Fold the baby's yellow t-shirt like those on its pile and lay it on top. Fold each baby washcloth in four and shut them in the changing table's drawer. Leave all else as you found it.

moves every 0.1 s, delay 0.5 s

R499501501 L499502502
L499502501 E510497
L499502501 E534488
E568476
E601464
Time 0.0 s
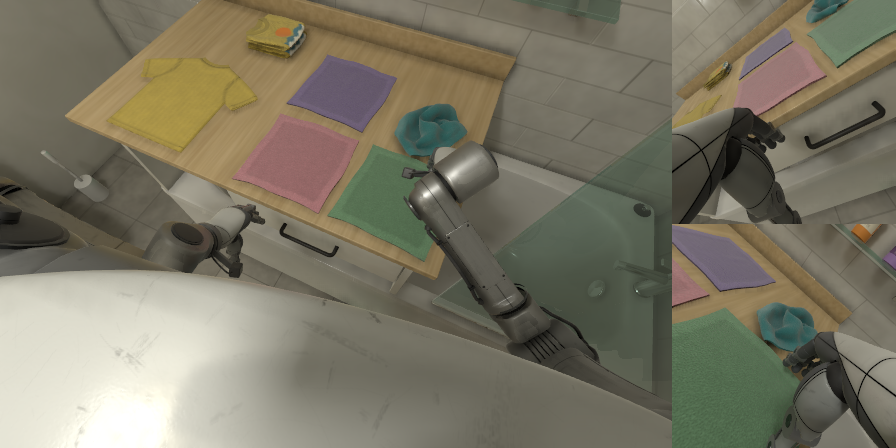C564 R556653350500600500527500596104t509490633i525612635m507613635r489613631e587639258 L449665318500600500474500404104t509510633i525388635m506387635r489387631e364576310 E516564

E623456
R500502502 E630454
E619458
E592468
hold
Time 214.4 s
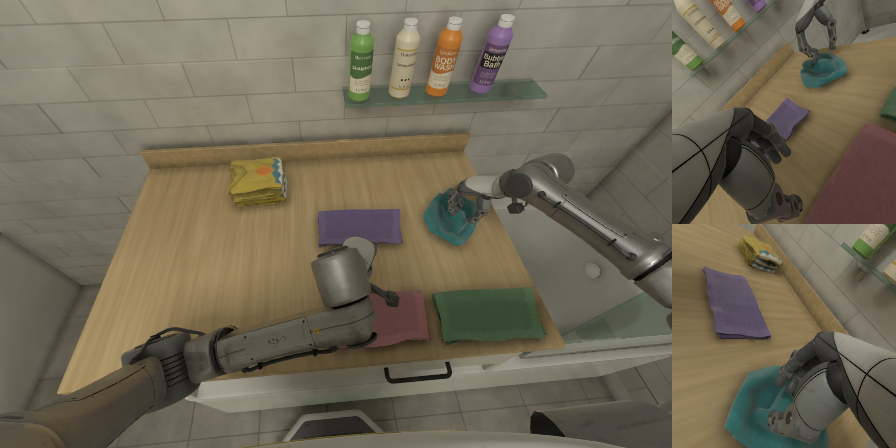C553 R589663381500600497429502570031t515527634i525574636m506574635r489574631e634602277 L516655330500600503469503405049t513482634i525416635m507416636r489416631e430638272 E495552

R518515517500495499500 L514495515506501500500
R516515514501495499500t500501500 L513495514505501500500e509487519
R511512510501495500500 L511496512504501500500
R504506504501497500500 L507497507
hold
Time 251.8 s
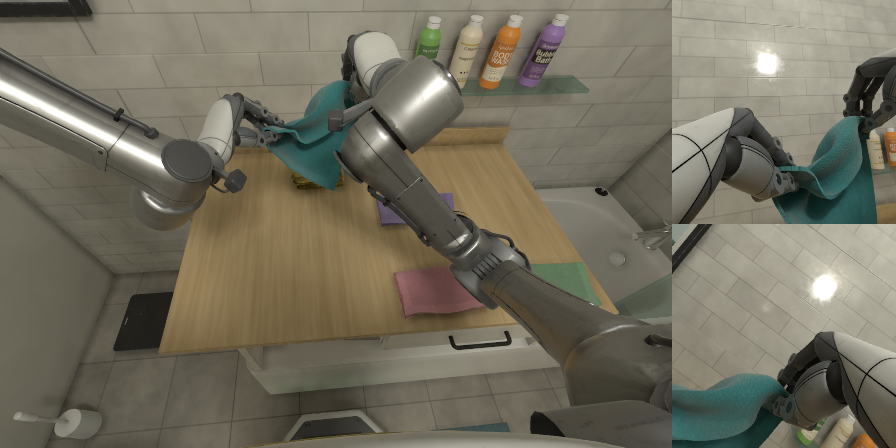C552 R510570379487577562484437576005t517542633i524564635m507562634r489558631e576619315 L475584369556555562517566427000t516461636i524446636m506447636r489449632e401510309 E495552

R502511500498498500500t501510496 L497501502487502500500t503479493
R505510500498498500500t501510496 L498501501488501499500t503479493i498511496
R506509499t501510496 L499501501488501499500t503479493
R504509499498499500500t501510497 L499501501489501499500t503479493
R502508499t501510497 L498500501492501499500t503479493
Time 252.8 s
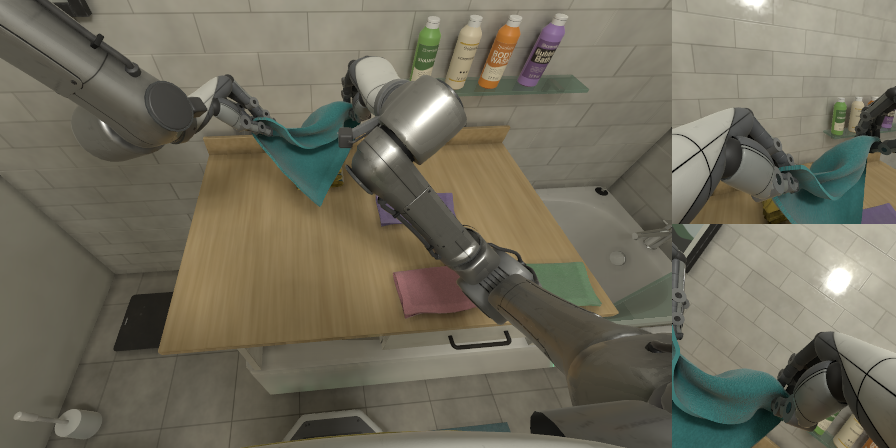C552 R510580378485582556479442579005t517542633i524564635m507561634r489558631e579623310 L470583370563572530509531405000t516461636i525447635m506447636r489449632e420481299 E495552

Rt501510497 L503499499t503479493
R502501499t501510497 L504498499t503479493
Rt501510497 Lt503479493
Rt501510496 Lt503479493
Rt501510496 Lt503479493
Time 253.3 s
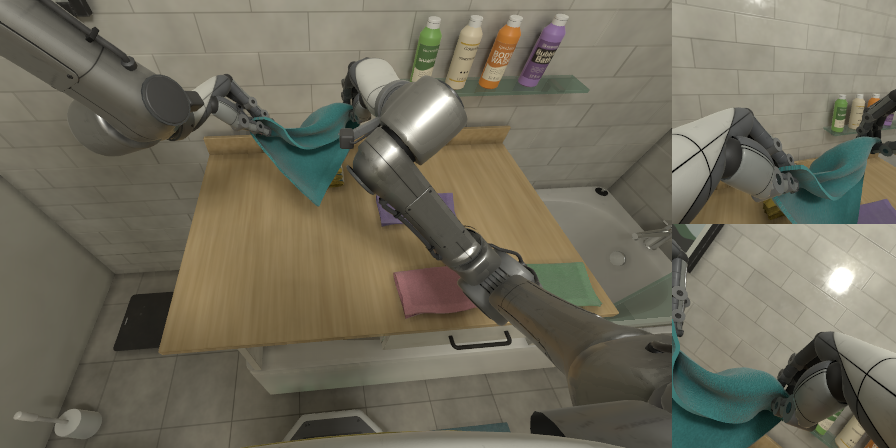C552 R511580378485582555478443579005t517542633i524564635m507561634r489558631e580624310 L470583370563572528509529405000t516461636i526447635m506447636r489449632e420481298 E495552

Rt501510496 Lt503479493
Rt501510497 Lt503479493
Rt501510497 Lt503479493
Rt501510497 Lt503479493
Rt501510496 Lt503479493
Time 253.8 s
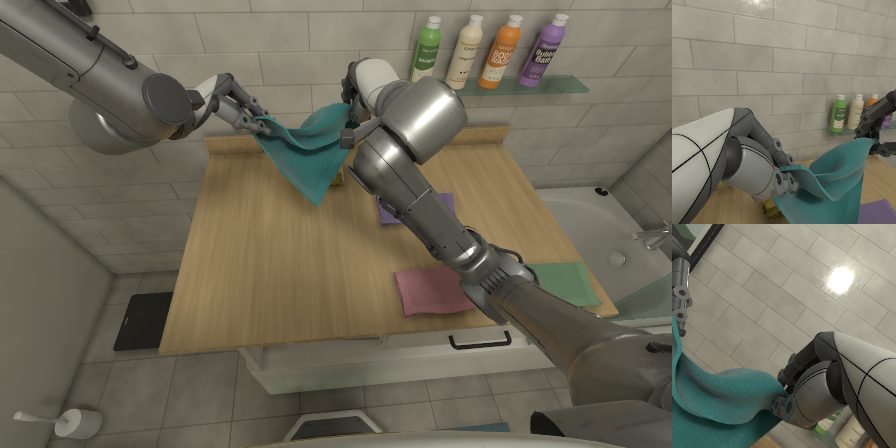C552 R511580378485582555478443579005t517542633i524564635m507561634r489558631e580624310 L471582370563572528509529405000t516461636i526447635m506447636r489449632e420480298 E495552

Rt501510496 Lt503479493
Rt500508497i500492498r500501500 Lt503479493
Rt499501499i500497499m500502500r500505500 Lt503479493
Rt499494501i500502500m500505501r500509500 Lt503479493
Rt499492501i500504500m500506501r500509500 Lt503479493
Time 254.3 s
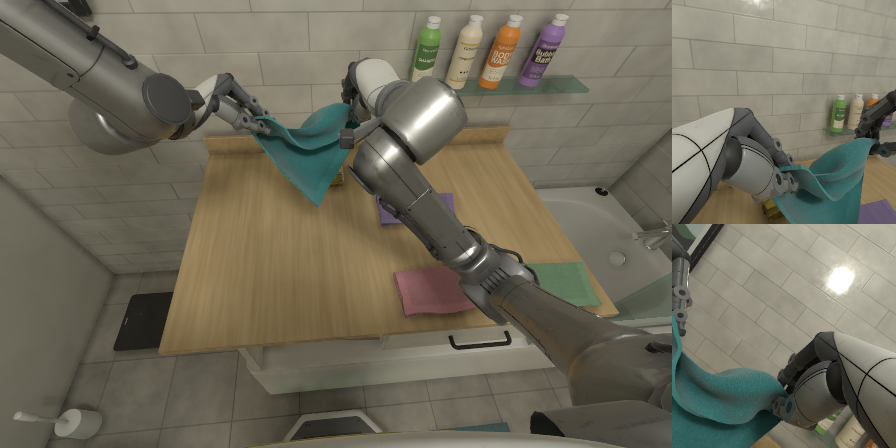C552 R511580378485582555478443579005t517542633i524564635m507561634r489558631e580624310 L471582370563572528509529405000t516461636i526447635m506447636r489449632e420480298 E495552

Rt499492501 Lt503479493
Rt499497501i500501500m500501501r500501500 Lt503479493
Rt499497500i500502500m500503500r500502500 Lt503479493
Rt499496500i500505500m500505500r500505500 Lt503479493
Lt503479493
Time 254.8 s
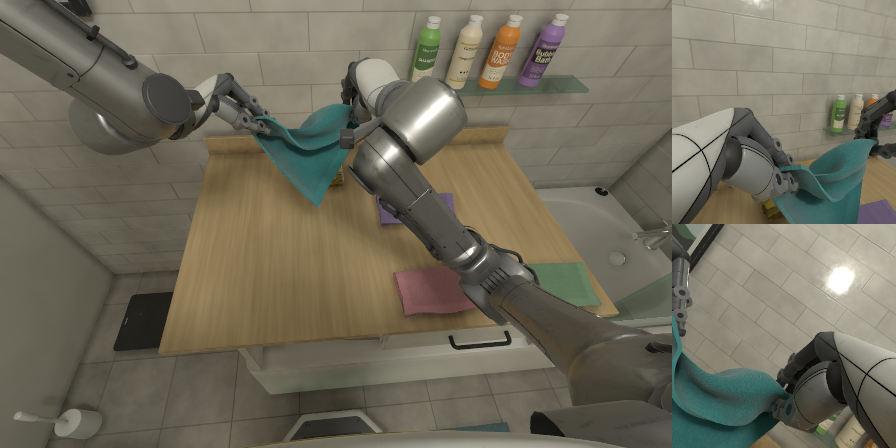C552 R511580378485582555478443579011t517538634i525565635m507565635r489565631e580624310 L471582370563572528509529405000t516461636i526447635m506447636r489449632e420480298 E495552

Lt503479493
Lt503479493
Ri500499500 Lt503479493
Rt500498500i500502500m500502500r500502500 Lt503479493
R503500499t500499500i500499500m499500500r500499500 Lt503479493
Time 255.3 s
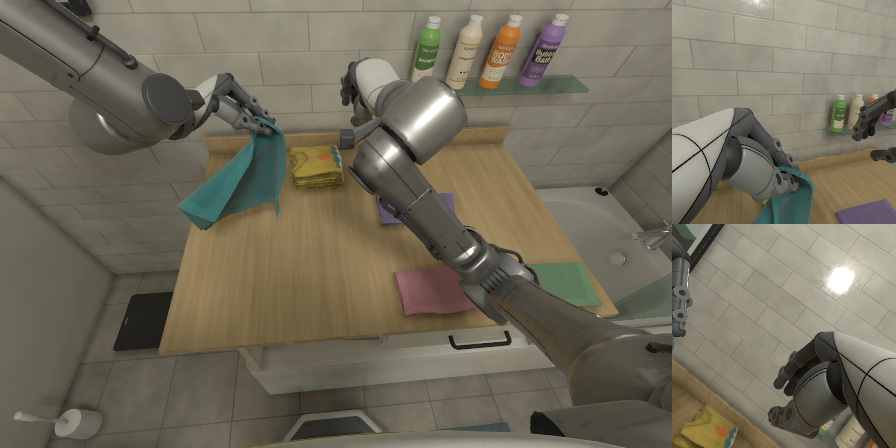C552 R511580378485582555478443579024t515531634i525571635m507571635r489571631e580624310 L471582370563572528509529405000t516461636i526447635m506447636r489449632e420480298 E495552

Rt499497500i500503500m500503500r500503500 Lt503479493
R504499498t500499500i499500500m500499500r499500500 Lt503479493
R506499498t499497500i500504500m500503500r500504500 Lt503479493
R507499497t500500499i500501500m500501500r500501500 Lt503479493
R510499496499499500500t500497500i500503500m500504500r500503500 Lt503479493
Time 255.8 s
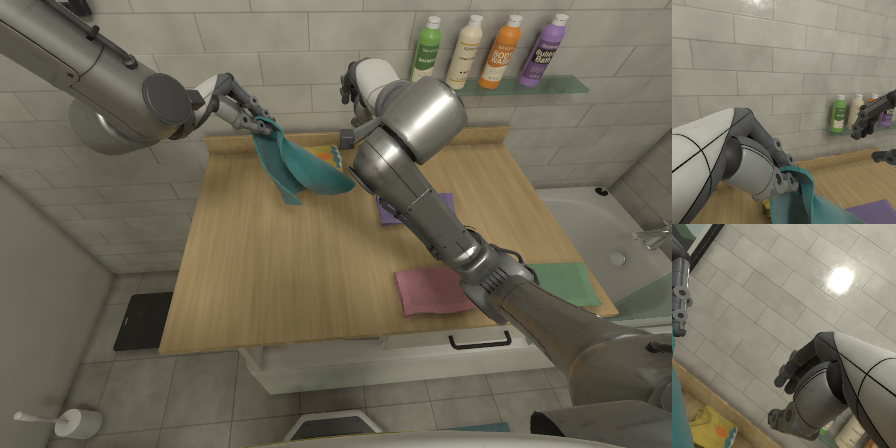C552 R511580378485582555478443579029t515528634i525573635m507573635r489574631e580624310 L471582370563572528509529405000t516461636i526447635m506447636r489449632e420480298 E495552

R512498495t500499500m500502500r500501500 Lt503479493
R515498494499499500500t499496500i500503500m500503500r500503500 Lt503479493
R517499493499499500500t500498500e495492509 Lt503479493
R518499492498498500500t499496500i500503500m500503500r500503500e496492509 Lt503479493
R519500491t500499500m500502500 Lt503479493
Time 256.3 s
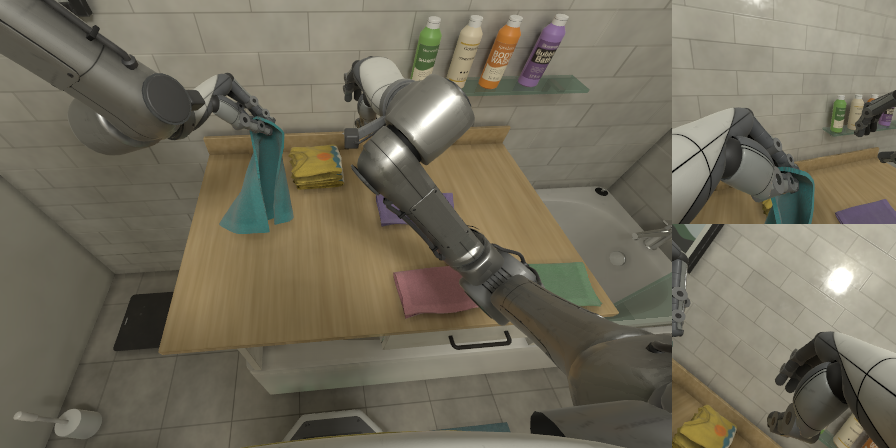C552 R512579377485582555478443579033t515526634i525576635m506576635r489576631e581624310 L471582370563572528509529405000t516461636i526447635m506447636r489449632e420480298 E495552

R518501491498499502500t499497500i500503500m500503500r500503500 Lt503479493
R517503491497499506500t500499500i500501500r500502500 Lt503479493
R516506491497498510500t499497500i500503500m500503500r500503500 Lt503479493
R516511490497498513500t500499500i500501500m500501500r500501500 Lt503479493
R517517490496498514500t499496500i500503500m500502500r500503500 Lt503479493
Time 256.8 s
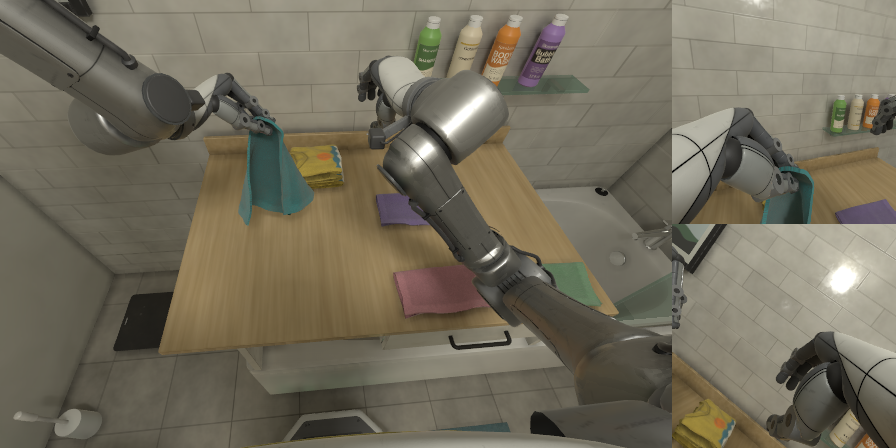C552 R519578374483583553476444579042t514522634i525580636m506580635r488580631e586623309 L471582370563572528509529405000t516461636i526447635m506447636r489449632e420480298 E495552

R516521490496498515500t500499500i500501500m500501500r500501500 Lt503479493
R515524490496498514500t499497500i500503500m500503500r500503500 Lt503479493
R514526490497499513500t500499500i501500500m500501500r501500500 Lt503479493
R513527491497499512500t499497500i500503500m500503500r500503500 Lt503479493
R512528491497499512500t500499500i500500499m500499500r500499500 Lt503479493
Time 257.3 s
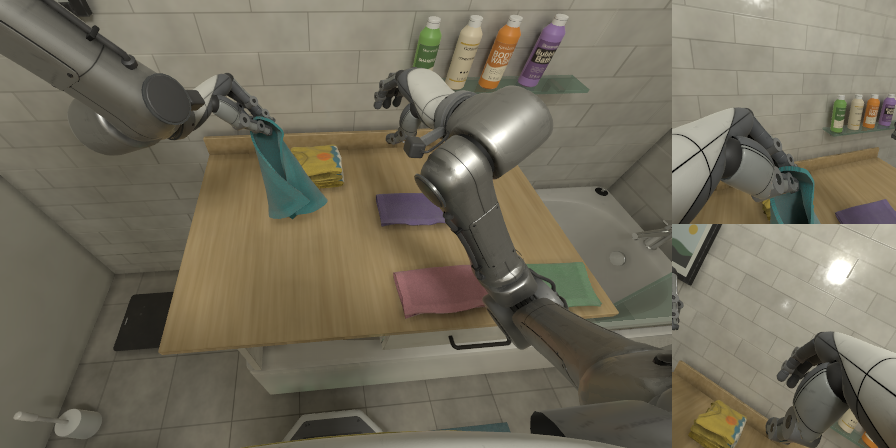C552 R526580369470582549481445581047t513520634i525583636m506583635r488583631e591628301 L471582370563572528509529405000t516461636i526447635m506447636r489449632e420480298 E495552

R512527491497499511500t499497500i500503500m500503500r500503500 Lt503479493
R511526491498499510500i500503500r500503500 Lt503479493
R509519494498499507500 Lt503479493
R505511497 Lt503479493
R503504499500500501500t500499500 Lt503479493
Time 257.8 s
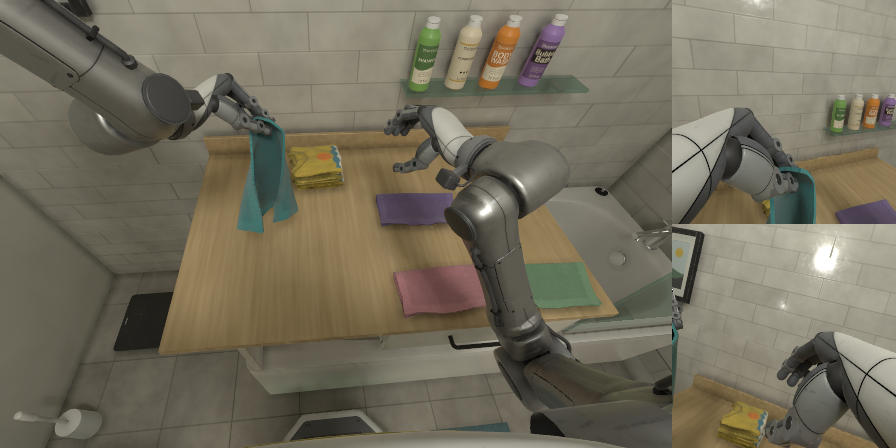C552 R531592364450576543492447584054t513516634i525586635m507586635r489586631e593640280 L471582370563572528509529405000t516461636i526447635m506447636r489449632e420480298 E495552

R502502500 Lt503479493
Lt503479493
Lt503479493
Lt503479493
Lt503479493
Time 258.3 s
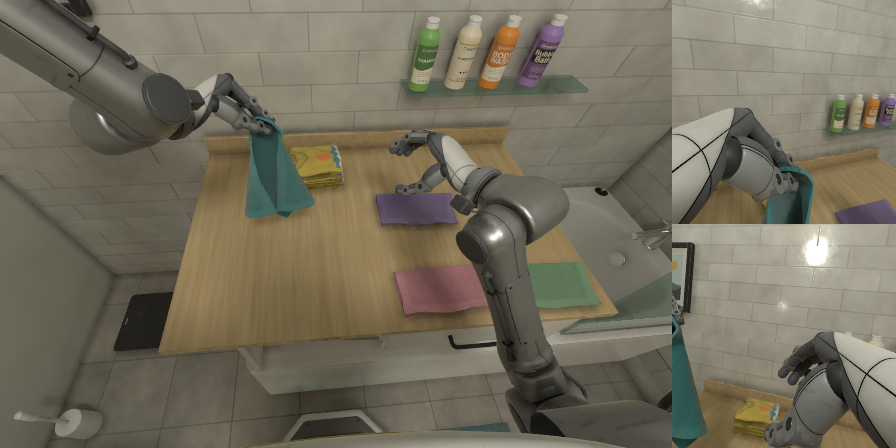C552 R534600361441570540497449586059t513514634i525588635m507588635r489589631e595645265 L470582370563572528509529405000t516461636i526447635m506447636r489449632e420481298 E495552

Lt503479493
Lt503479493
Lt503479493
Lt503479493
Lt503479493
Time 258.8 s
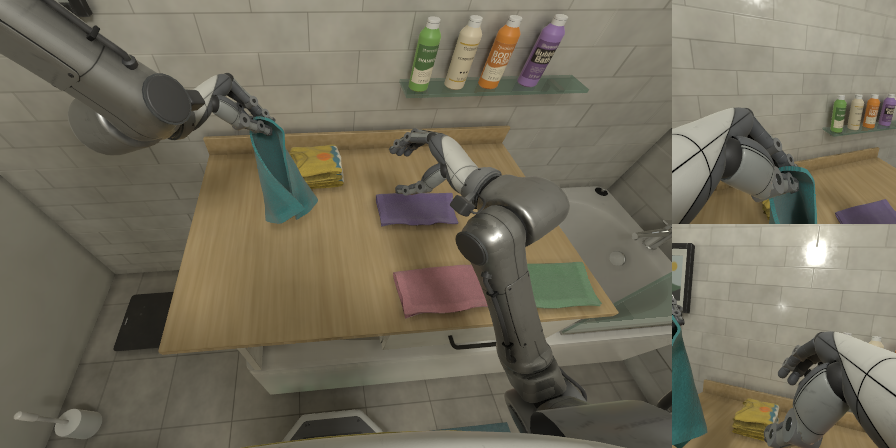C552 R534600361441570540497448586059t512513634i525588635m507588635r489589631e595645264 L471582370563572528509529405000t516461636i526447635m506447636r489449632e420481298 E495552

Lt503479493
Lt503479493
Lt503479493
Lt503479493
Lt503479493
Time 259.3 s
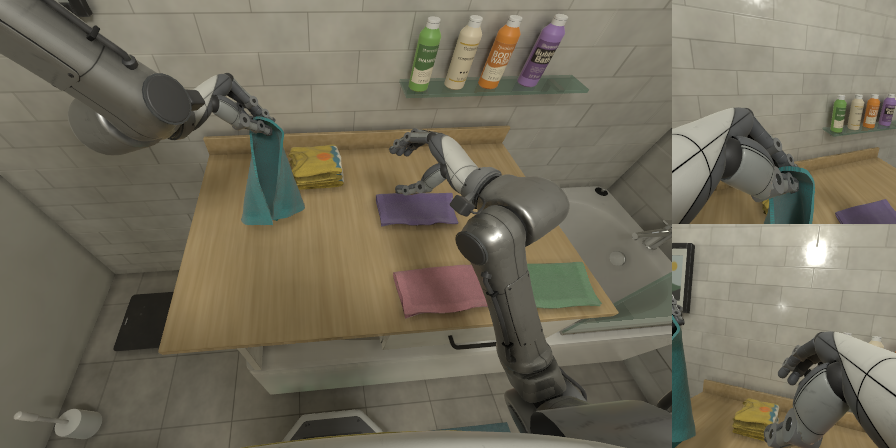C552 R534600361441570540497448586059t512513634i525588635m507588635r489589631e595645264 L471582370563572528509529405000t516461636i526447635m506447636r489449632e420481298 E495552

Lt503479493
Lt503479493
Lt503479493
Lt503479493
Lt503479493
